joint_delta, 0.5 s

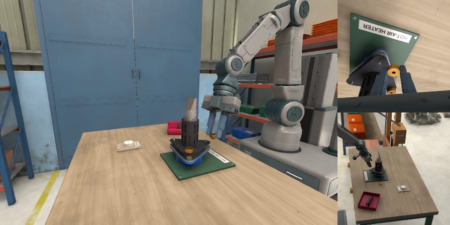R joints 20 1 20 130 13 30 -30, 465 32 101, 32 13 -94, -36 93 0, 22. Torso joints 404. Camera 797 420 270, -39 -90 -20, -91 40 0

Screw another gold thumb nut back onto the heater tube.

R519521481489507496466496
